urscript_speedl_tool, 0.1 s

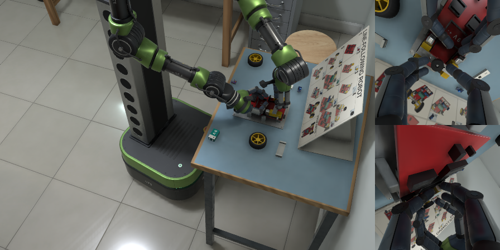R 235 1206 1019, 79 45 42, -21 -44 87, 11, tips 0 -14 145, 12 14 147, -12 14 147. L 286 1182 995, 1 100 -1, -17 1 99, 31, tips 0 25 146, 12 -24 147, -12 -24 146. Base. Camera 2059, -4 80 60, 100 5 0

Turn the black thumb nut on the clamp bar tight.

speedl(in_tool([0.000, 0.000, 0.000, 0.00, 0.00, 0.00]), a=5) # right
rq_move(223) # right
set_thumb([0.000, 0.000, 0.000]) # right
set_index([0.000, 0.000, 0.000]) # right
set_middle([0.000, 0.000, 0.000]) # right
speedl(in_tool([0.004, -0.008, 0.011, 0.00, -0.03, -2.06]), a=5) # left
rq_move(192) # left
set_thumb([0.000, 0.000, 0.000]) # left
set_index([0.000, 0.000, 0.000]) # left
set_middle([0.000, 0.000, 0.000]) # left
set_base([0.000, 0.000, 0.00])
